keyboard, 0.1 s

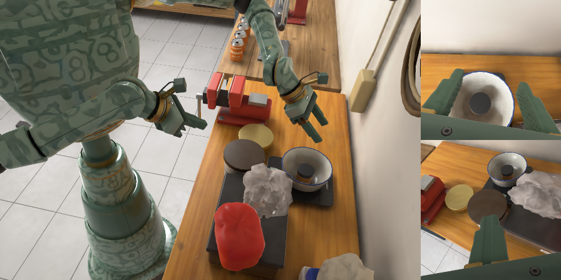R -17 559 601, 73 62 29, 38 -1 -92, 0. L 315 633 660, 63 71 -31, -44 0 -90, 67. Camera 878, 1 72 70, 100 -1 0

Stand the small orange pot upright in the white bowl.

-
